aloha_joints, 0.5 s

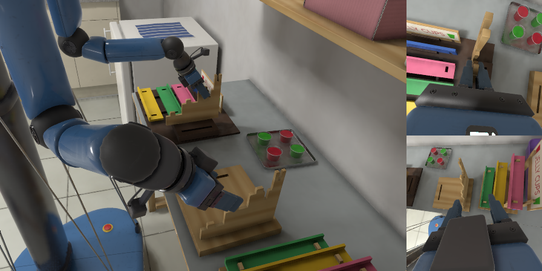R joints 58 6 113 47 -105 -64, 423 -468 319, 66 29 -70, 41 -91 0, 64. L joints -10 -5 101 -11 -64 -159, 520 179 152, 54 9 -84, 16 -99 0, 13. Torso joints 845. Base. Camera 300 -854 738, 17 78 -60, 98 -18 5
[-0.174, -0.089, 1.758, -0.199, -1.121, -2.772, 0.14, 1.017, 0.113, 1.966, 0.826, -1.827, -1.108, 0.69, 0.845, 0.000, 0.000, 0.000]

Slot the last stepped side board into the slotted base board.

[-0.203, -0.080, 1.859, -0.206, -1.235, -2.766, 0.00, 1.018, 0.114, 1.964, 0.826, -1.827, -1.109, 0.69, 0.845, 0.000, 0.000, 0.000]
